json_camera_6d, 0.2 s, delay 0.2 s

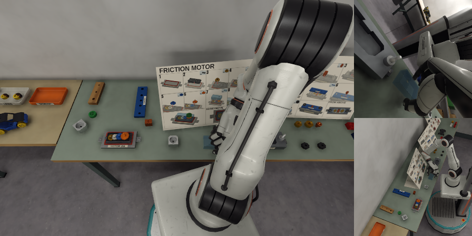R 171 108 787, -47 48 74, -3 83 -55, 45, tips 22 21 175, 22 112 176, 9 62 105, -14 57 94, -30 55 84. Camera 1523, 0 -55 -83
{"arm": {"position": [0.171, 0.108, 0.787], "rotation": [0.882, 0.280, 0.380, -0.026, 0.833, -0.553], "gripper": 0.045, "thumb": [0.022, 0.021, 0.175], "index": [0.022, 0.112, 0.176], "middle": [0.009, 0.062, 0.105], "ring": [-0.014, 0.057, 0.094], "little": [-0.030, 0.055, 0.084]}}

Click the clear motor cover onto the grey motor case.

{"arm": {"position": [0.171, 0.113, 0.794], "rotation": [0.882, 0.278, 0.379, -0.027, 0.835, -0.550], "gripper": 0.044, "thumb": [0.023, 0.022, 0.174], "index": [0.022, 0.112, 0.176], "middle": [0.009, 0.062, 0.105], "ring": [-0.014, 0.057, 0.094], "little": [-0.030, 0.055, 0.084]}}
